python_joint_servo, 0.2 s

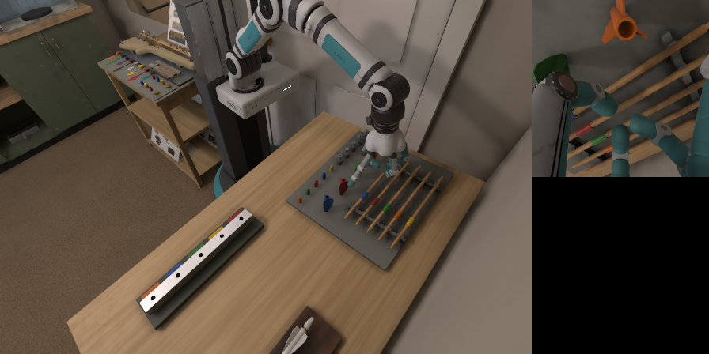R joints 1 38 75 2 57 -7, 740 0 74, 17 2 -99, 98 11 17, 19, tips 0 -18 132, 113 -37 129, 11 14 133, -10 14 132, -113 -37 129. Torso joints 530. Base. Camera 977 -563 718, -55 34 -76, 63 76 -11
arm.servo_j([0.010, 0.670, 1.312, 0.028, 0.991, -0.130])
arm.gripper.move(0.019)
arm.move_thumb(0.000, -0.018, 0.132)
arm.move_index(0.113, -0.037, 0.129)
arm.move_middle(0.011, 0.014, 0.133)
arm.move_ring(-0.010, 0.014, 0.132)
arm.move_little(-0.113, -0.037, 0.129)
torso.move(0.530)
base.move(0.000, 0.000, 0.000)

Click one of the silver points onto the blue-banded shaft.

arm.servo_j([0.010, 0.684, 1.324, 0.028, 0.960, -0.131])
arm.move_thumb(0.000, -0.018, 0.133)
